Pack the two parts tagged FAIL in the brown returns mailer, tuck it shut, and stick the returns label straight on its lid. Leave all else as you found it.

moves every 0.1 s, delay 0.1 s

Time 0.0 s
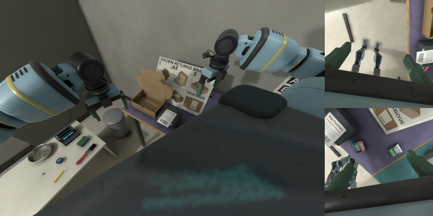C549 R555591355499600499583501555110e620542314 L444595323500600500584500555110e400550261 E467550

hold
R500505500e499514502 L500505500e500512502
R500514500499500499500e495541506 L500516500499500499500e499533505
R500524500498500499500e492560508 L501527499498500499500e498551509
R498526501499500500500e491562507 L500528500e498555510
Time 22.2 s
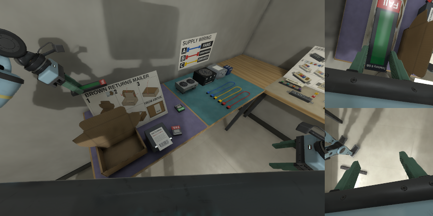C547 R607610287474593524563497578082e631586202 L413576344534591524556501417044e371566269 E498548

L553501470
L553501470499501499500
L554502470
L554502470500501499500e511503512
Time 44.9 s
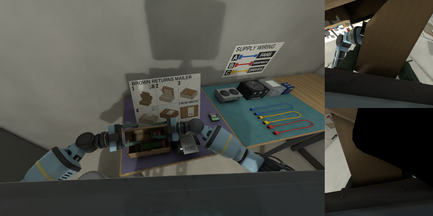C547 R484623322402520503510558419052e596608269 L472614314597505524481453586070e379604235 E498548

L500456486476505491500
L501461493471502494488e479473510
L499466504470500495500e483474516
L497473515472500495500e490480519
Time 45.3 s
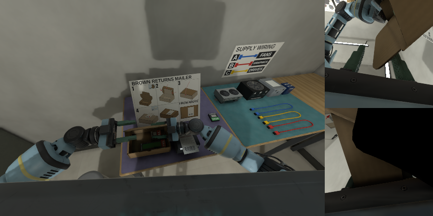C547 R484623322402520503510558419052e596608269 L472596309598500518482491598057e372595237 E498548

L496486522478500495500e499490520
L495498526484500497500e505498518
L496512522491500498500e509507513
L498521515497500499500
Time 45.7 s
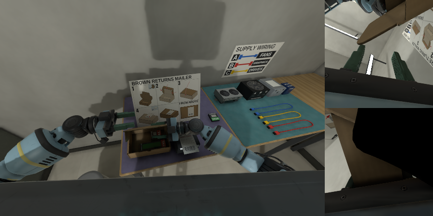C547 R484624322402520503510558419052e596608269 L470591319598500518482521596057e370590245 E498548

L500521501
L502516489
L502517485
L502520488500500500497
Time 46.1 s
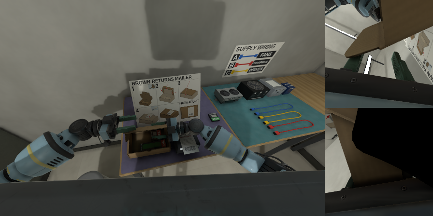C547 R484623322402520503510558419052e596608269 L470599318598500518482522596057e373594245 E498548

L501521493
L500520498501500501494
L500518501502500501500
L499517503504499501492
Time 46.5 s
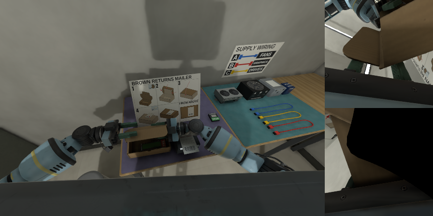C547 R484624322402520503510558419052e596608269 L470607315598500518483522596049e375597242 E498548

L499514504511499502500
L499510505518499503493
L499507504520500504500
L499506504517500503500
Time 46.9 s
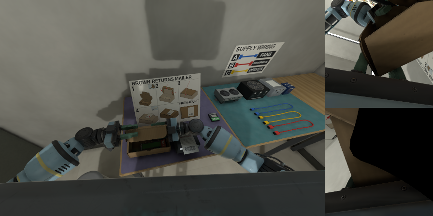C547 R485624322402520503509558419052e596608269 L470610316598500517483501598035e377601240 E498548

L499505504510499502500
hold
hold
R499501501500501498512
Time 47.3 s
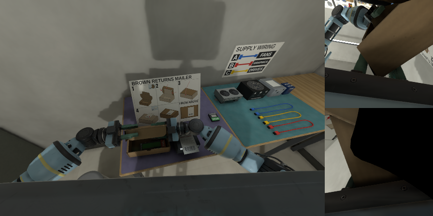C547 R485624322402520503509558419052e596608269 L470611316598499518482493598035e379602240 E498548

hold
hold
hold
R501500500500500499512
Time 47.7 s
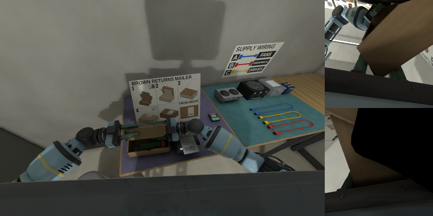C547 R484624322402521503510558419064e596608269 L470611316598499517483493598035e379602240 E498548

R507499501 L499503502502500501500
R515497501500500500504 L499504501504500501497
R528494500501500501500 L499507500509499502497
R540491498503500501500 L500509497513499503500
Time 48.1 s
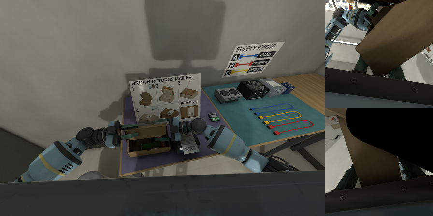C547 R491622322402521503510558419080e601607267 L470612316599499517483486598032e379603239 E498548

R546491498504500501500 L500511494515499503500
R548491499505500501489e531487481 L501514492516499503497
R548493499505501500500 L501517490518499503500
R547494498505502499490 L501520489520499504496
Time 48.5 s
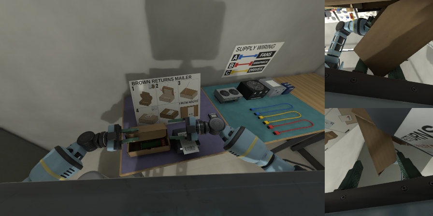C547 R512619322402520506509564424069e614601259 L471617312598500517484463591032e382606235 E498548

R545493487507502498500 L500521490521499504509e508509488
R544490478511503497494 L500521492520500503490
R543493473512504497500 L500518494517500503500
R543499472512504497495 L500515496513499502507
